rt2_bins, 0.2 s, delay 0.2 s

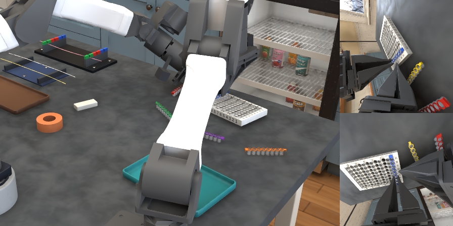R 538 -180 30, 11 -6 -99, 34 94 -2, 7. L 532 -157 21, 18 -84 -51, -2 52 -86, 0. Camera -423 -554 510, 78 41 -47, 48 -88 4

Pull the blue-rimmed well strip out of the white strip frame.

0 128 128 132 127 122 128 255 128 128 132 129 129 128 255
